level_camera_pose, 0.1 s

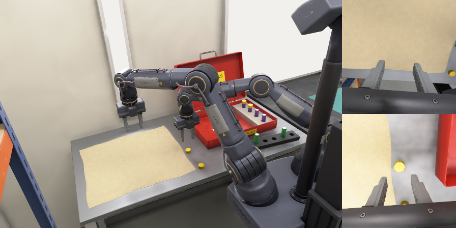R 23 736 1037, 0 100 0, 93 0 37, 42. L -203 601 947, 0 100 0, 93 0 36, 50. Base. Camera 826, -4 50 86, 100 8 0
R506684509500600500593500537042 L449650487500600500593500536050 B500500500

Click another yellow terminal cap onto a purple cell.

R506688510
